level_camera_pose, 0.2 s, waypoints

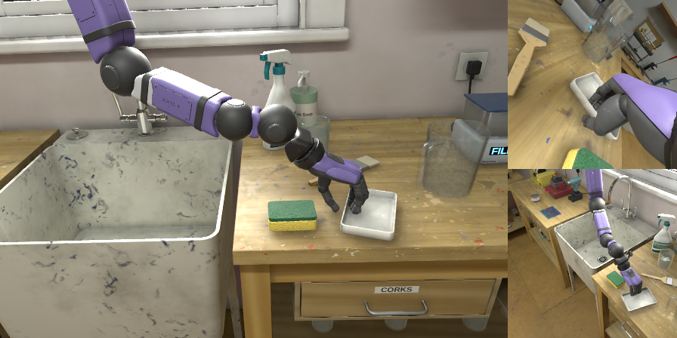R 169 470 703, 13 99 -5, 99 -12 5, 19, tips 15 31 122, 21 64 123, 4 64 123, -12 64 119, -27 66 108. Base. Camera 488, -2 47 88, 100 4 0
R542617426513599495599488505019t500500500i500500500m500500500r500500500l500500500 B500500500

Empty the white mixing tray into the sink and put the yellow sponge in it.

R542617426513599495599488505029t500491500i500509500m500509500r500510500l501507500
